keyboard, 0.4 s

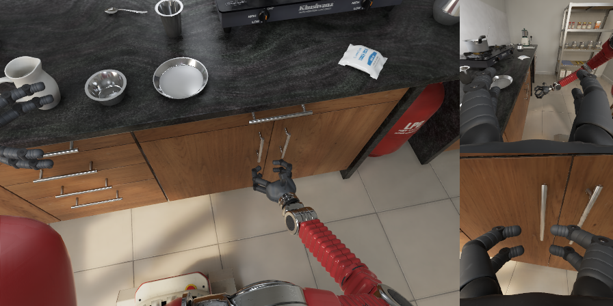R 119 923 452, -34 33 88, 93 0 36, 41, tips 18 -29 131, 18 28 130, -18 28 130, -18 -28 130. L -347 455 311, 96 7 26, 26 1 -96, 126, tips 18 74 147, 18 -74 147, -18 -74 147, -18 74 147. Camera 1094, 0 88 48, 100 0 0

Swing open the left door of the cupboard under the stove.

R> a3 f17 w47 i6 j2 x1
